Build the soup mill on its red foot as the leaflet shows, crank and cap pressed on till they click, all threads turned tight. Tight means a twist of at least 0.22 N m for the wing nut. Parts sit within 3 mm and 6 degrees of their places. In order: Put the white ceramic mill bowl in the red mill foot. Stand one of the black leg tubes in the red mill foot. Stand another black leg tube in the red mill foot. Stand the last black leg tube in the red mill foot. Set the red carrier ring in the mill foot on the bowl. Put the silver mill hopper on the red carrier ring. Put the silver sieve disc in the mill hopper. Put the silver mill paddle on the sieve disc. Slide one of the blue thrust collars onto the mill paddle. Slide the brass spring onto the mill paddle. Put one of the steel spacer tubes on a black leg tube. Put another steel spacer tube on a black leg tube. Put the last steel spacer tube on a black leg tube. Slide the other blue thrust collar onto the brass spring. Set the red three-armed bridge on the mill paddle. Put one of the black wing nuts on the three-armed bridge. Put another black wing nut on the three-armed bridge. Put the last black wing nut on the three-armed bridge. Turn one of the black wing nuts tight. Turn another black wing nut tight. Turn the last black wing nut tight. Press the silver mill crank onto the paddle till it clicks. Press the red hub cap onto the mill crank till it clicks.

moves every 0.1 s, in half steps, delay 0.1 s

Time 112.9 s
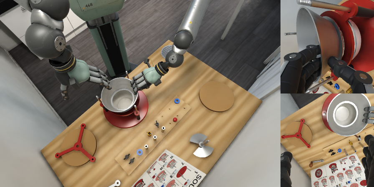C564 R443617316500600500593500537126t500425645i523574647m500574647r477574647e389542373 L481671341424559472556581518000t500509643i523491647m500495646r477492647e562608433

L503506503498500508500
L503506503498500508500
L503506503
L501506504497500503500
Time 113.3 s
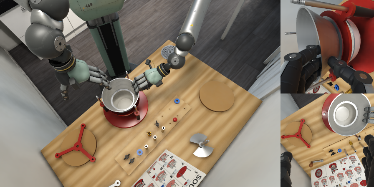C564 R443617315500600500593500537126t500425645i523574647m500574647r477574647e389542373 L482673341422556471553583517000t500509643i523491647m500495646r477492647e563611434

hold
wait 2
L499498502
L501498504
Lt500474487i500526484r500524486
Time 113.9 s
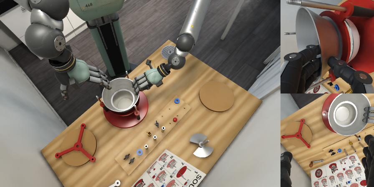C564 R443617315500600500593500537126t500425645i523574647m500574647r477574647e390542373 L482673341422555471552584517000t500509643i523491647m500495646r477492647e563611435

hold
hold
R484500497500486500500 L497500501500500500500t500486494i500514493m500513494r500513494
R471500491500472500500 Lt500500499i500500501m500501500r500501500
